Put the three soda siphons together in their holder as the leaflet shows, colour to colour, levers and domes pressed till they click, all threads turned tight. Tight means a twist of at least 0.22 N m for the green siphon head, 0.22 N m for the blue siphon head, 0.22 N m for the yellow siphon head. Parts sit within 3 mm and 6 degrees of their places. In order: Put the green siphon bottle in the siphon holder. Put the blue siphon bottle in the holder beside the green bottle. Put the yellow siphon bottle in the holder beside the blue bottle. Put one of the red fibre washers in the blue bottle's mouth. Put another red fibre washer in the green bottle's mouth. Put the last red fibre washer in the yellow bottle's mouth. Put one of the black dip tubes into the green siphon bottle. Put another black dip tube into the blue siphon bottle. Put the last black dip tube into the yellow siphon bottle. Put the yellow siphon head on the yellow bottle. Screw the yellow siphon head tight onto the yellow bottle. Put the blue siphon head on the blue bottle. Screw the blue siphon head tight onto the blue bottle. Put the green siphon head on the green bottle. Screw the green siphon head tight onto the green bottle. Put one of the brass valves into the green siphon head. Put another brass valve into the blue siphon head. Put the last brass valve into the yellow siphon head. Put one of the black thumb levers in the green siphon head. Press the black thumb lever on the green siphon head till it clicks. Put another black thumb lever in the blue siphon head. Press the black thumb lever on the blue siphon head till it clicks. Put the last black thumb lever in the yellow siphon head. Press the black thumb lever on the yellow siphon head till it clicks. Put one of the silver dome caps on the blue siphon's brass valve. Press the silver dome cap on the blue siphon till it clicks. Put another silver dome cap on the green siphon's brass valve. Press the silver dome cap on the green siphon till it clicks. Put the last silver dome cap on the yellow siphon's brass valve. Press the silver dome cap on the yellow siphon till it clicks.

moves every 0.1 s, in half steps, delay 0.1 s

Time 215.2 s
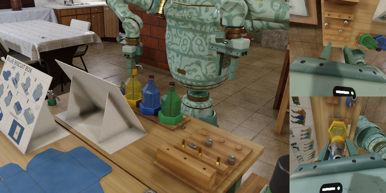C525 R484603545500600501545500589049e454514601 L564575450500600500437500577039e635529464

R500500503500500500497
R499500502500500500496
hold
R500498500500500500497
R502498501
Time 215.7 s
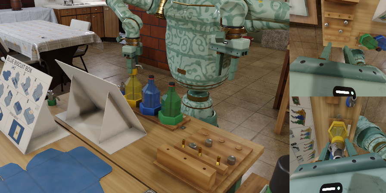C525 R483603546500600501545499590042e454514601 L564575450500600500437500577039e635529464

R502498501500500500497
hold
hold
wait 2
R500500500500454500490
R500498500500410500490
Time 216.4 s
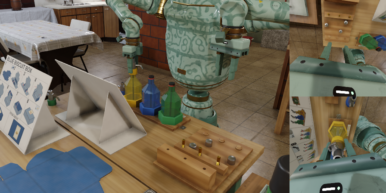C525 R483603546500600501545499590040e454514602 L564575450500600500437500577039e635529464

R500498500500392500490e485542511
R500498500500392500500
R500498500500392500500
R500498500500390500500
R500498500500392500500
